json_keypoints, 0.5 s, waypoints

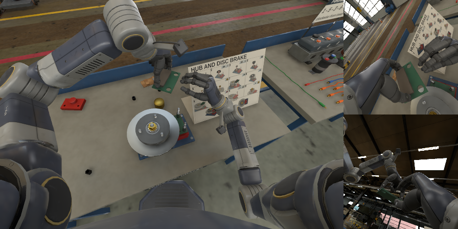R 456 -45 302, 34 94 -1, 0 1 100, 26, tips 15 26 124, 23 67 125, 6 68 125, -10 40 66, -21 39 60. L 484 33 319, 0 0 -100, -94 34 0, 80, tips 15 0 124, 23 -92 125, 6 -98 125, -10 -42 56, -22 -42 52. Base. Head 0 57. Camera 104 0 654, 54 0 -84, 0 -100 0
{"right": {"points": [415.1, -158.2, 302.2, 455.6, -45.3, 278.4, 455.6, -45.1, 324.7], "thumb": [14.6, 26.1, 124.2], "index": [23.5, 67.1, 125.5], "middle": [6.3, 67.5, 124.9], "ring": [-9.9, 40.5, 66.3], "little": [-21.3, 39.1, 59.8]}, "left": {"points": [483.9, 33.2, 439.2, 436.3, 50.1, 319.3, 530.8, 16.1, 319.1], "thumb": [15.0, 0.1, 124.3], "index": [23.5, -92.5, 125.4], "middle": [6.0, -98.2, 125.3], "ring": [-10.3, -42.0, 56.3], "little": [-21.9, -41.8, 51.5]}, "base": [0.0, 0.0, 0.000], "head": [0.002, 0.999]}

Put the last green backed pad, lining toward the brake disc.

{"right": {"points": [428.2, -119.0, 297.7, 469.4, -5.7, 277.9, 469.1, -6.9, 323.9], "thumb": [14.8, 25.9, 124.2], "index": [23.3, 67.5, 125.5], "middle": [6.3, 66.8, 124.5], "ring": [-9.9, 40.0, 66.1], "little": [-20.8, 39.0, 59.7]}, "left": {"points": [484.0, 33.3, 439.6, 443.4, 47.6, 319.7, 524.0, 18.5, 319.6], "thumb": [17.0, -39.0, 120.1], "index": [22.5, -73.6, 125.2], "middle": [6.4, -76.5, 123.1], "ring": [-10.5, -42.2, 56.2], "little": [-21.4, -41.6, 51.6]}}
